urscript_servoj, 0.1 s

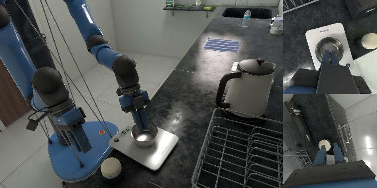R joints 18 22 113 0 -106 -97, 580 -381 116, 45 -15 -88, -87 16 -47, 26. L joints -34 54 47 0 -75 0, 682 -197 77, 36 -24 -90, -56 -83 0, 10. Torso joints 596. Camera 944 -620 571, -42 70 -58, 88 46 -8
servoj([0.3172, 0.3799, 1.9698, -0.0051, -1.8573, -1.6938]) # right
rq_move(185) # right
servoj([-0.6016, 0.9358, 0.8258, -0.0027, -1.3107, 0.0043]) # left
rq_move(229) # left
set_torso([0.596])

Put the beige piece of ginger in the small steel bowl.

servoj([-0.6018, 0.9847, 0.6448, -0.0010, -1.1668, 0.0050]) # left
rq_move(235) # left
